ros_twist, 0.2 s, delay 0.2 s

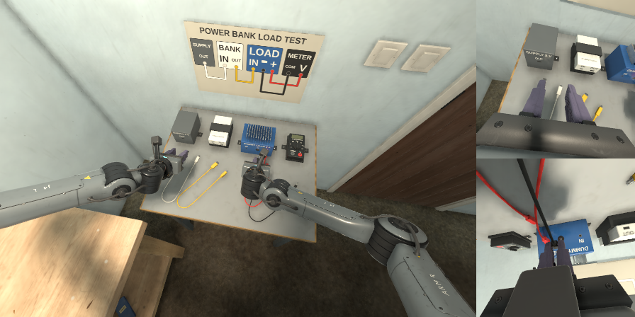R 593 -78 85, 73 -16 -66, 20 98 -1, 10. L 595 221 149, 75 -14 -65, -19 -98 0, 36. Base. Head 0 62. Camera 224 0 809, 47 0 -88, 0 -100 0

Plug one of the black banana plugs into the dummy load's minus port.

right_twist: {linear: {x: 0.062, y: -0.009, z: -0.055}, angular: {x: 0.00, y: 0.00, z: 0.00}}
right_gripper: {position: 0.000}
left_twist: {linear: {x: 0.000, y: 0.000, z: 0.000}, angular: {x: 0.00, y: 0.00, z: 0.00}}
left_gripper: {position: 0.036}
cmd_vel: {linear: {x: 0.000, y: 0.000}, angular: {z: 0.00}}
head: {pan: 0.00, tilt: 0.00}
